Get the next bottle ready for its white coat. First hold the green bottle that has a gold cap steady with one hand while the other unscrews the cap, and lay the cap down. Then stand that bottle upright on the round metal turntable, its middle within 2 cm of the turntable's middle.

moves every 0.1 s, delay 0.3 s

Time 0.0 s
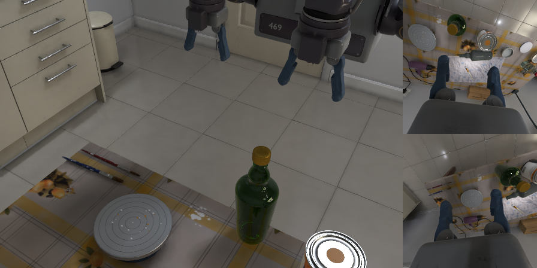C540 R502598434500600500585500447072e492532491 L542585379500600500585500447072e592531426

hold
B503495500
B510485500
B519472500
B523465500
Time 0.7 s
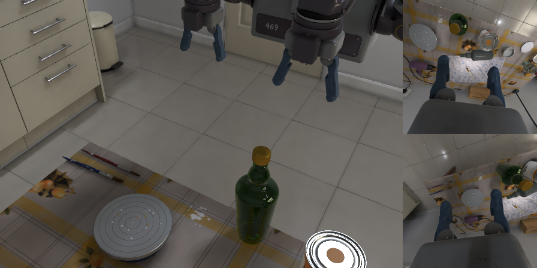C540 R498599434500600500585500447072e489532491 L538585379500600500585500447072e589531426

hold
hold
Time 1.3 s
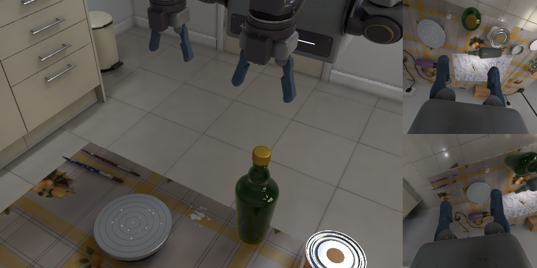C540 R484599434500600500585500447072e473532491 L524585379500600500585500447072e573531426

R502503500500502498500 L500501501500503500500
R503506500500504495500 L501503502500506500500
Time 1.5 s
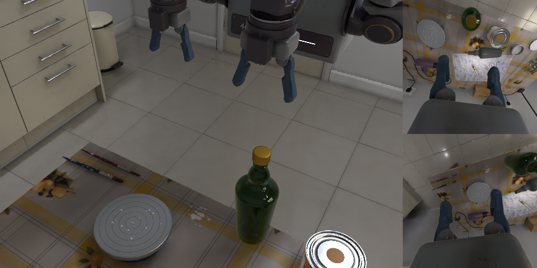C540 R484598434500600500585500447072e473532491 L524585379500600500585500447072e574531426

R506512500500508491500 L502506504500512500500
R509516500500511486500 L503508506500518500500
R511520499500514483500 L503510507500522500500
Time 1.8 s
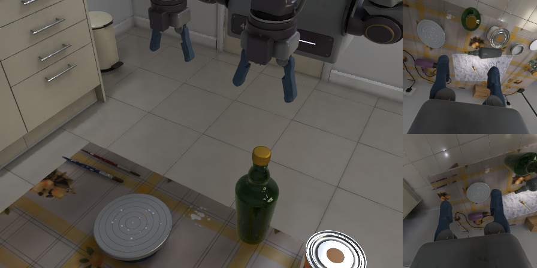C540 R484599434500600500585500447072e473532491 L524585379500600500584500446072e574531426

R513523499500516481500 L503511507500525500500
R513524499500516480500 L503512508500526500500
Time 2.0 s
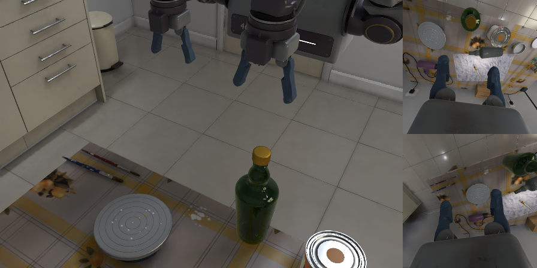C540 R485601434506600500582495443072e469535491 L524586380500600500580500440072e574531426

R514524499500516480500 L503512508500526500500
R513523499500516480500 L503512508500526500500
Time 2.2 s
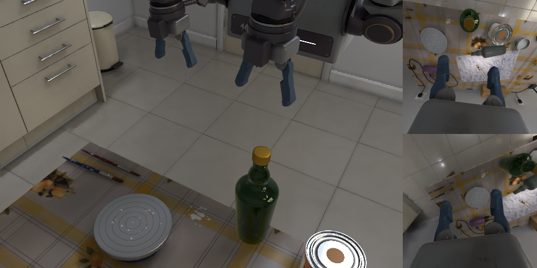C540 R487604434515599499576487436072e464539491 L525588381500600500572500430072e575530427

R513523499501517480500 L503511508500526500500
R513522499500517480500 L503512508500526500500
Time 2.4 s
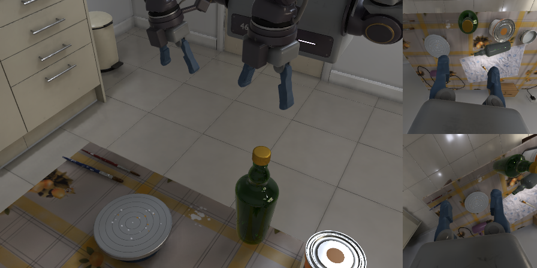C540 R489608434526596497568480430072e458544492 L525590382500600500561500421072e575530428

R513523498500517480500 L504512508500526500500
R513522498500517480500 L504512507500525500500
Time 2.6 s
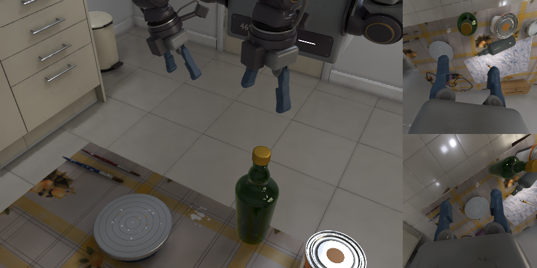C540 R491611433534594495561474425072e456546492 L526591383500600500552500415072e575529429

R513522497500517480500 L504512507500525500500
R513522497500517480500 L503512507501525500500
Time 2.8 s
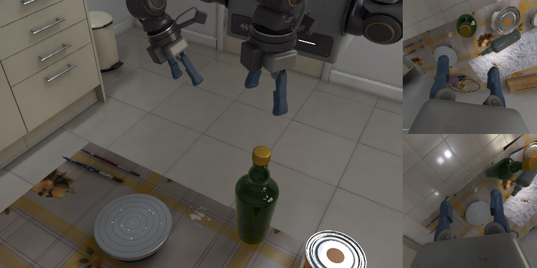C540 R494616433545589491548467419072e450555495 L526593385500600500535500406072e575529430

R512522496500517480500 L503512507501526500500
R513522496500516480500 L503512507500526500500
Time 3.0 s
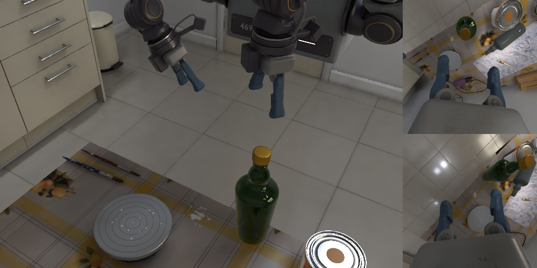C540 R496619433554583486536463415072e447560497 L527595386500600499522499402072e575529431

R513522494500516480500 L503512507500526500500
R513521494500517480500 L503513507500526500500
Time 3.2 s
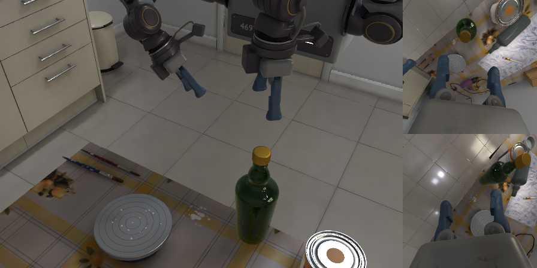C540 R497622432560578483527460412072e445563498 L527597387500600500511500401072e575528432

R513521492500517480500 L503513506500526500500
R513520491500517480500 L502513505500526500500
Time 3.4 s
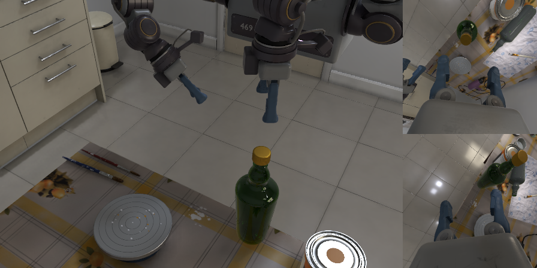C540 R500626431567570475511458410072e442571500 L528599388500600500493500400072e574528433

R514519489500517480500 L502513505500526500500
R514517486500517480500 L502514504500526500500
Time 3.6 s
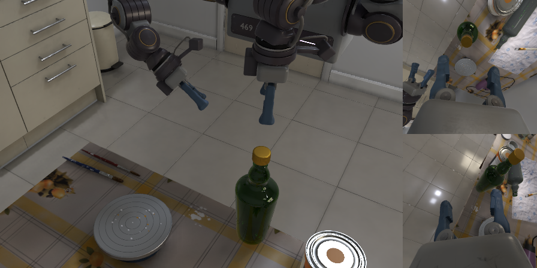C540 R502629431571564471501457410072e442574501 L528601389500600500482500402072e573529434

R514516484500517480500 L502514504500525500500e496502501
R514514483500517480500 L501514503500525500500e498502498
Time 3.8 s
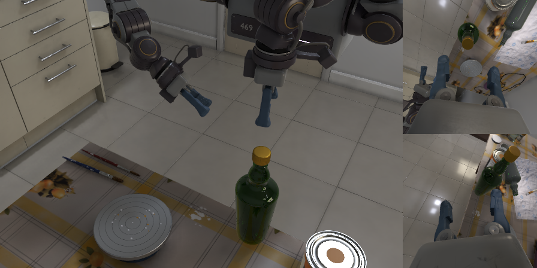C540 R504633429575554462485459410072e441581502 L529604390500600500464500407072e571529435

R514513482499517480500 L501514502500525500500e500501495
R514511480499517480500 L501515502500526500500e501501494
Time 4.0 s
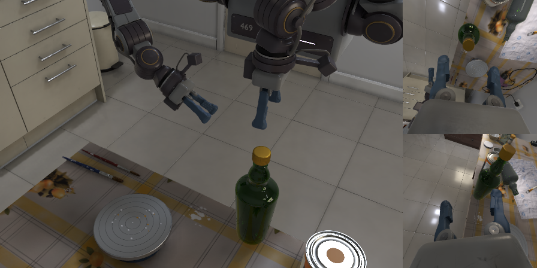C540 R506635427577547457475461411072e440584502 L529605391500600500454500411072e571529436

R513510479500517480500 L500515501500526500500e500502494
R513509478500517481500 L500515501500526500500e500502493
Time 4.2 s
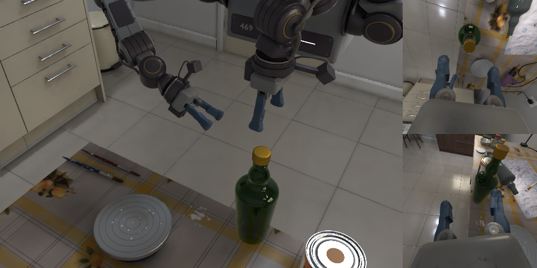C540 R508638424577539450463465414072e441589501 L529608391500600500442500419072e570529435

R513509478500517481500 L500514500500526500500e499503494
R514508478500517480500 L500514500500526500500e499502493
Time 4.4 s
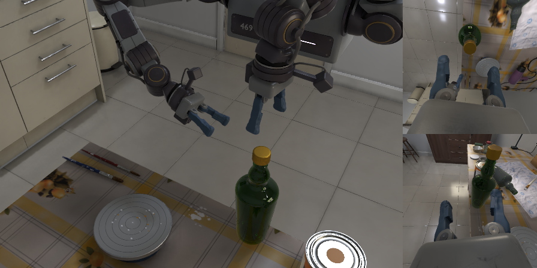C540 R511640421576528441448470420072e442597499 L529611391500600500428500430072e570530434

R514508478500517480500 L500514500500526500500e498503494
R513507480500516482500 L500513500500524500500e497503496
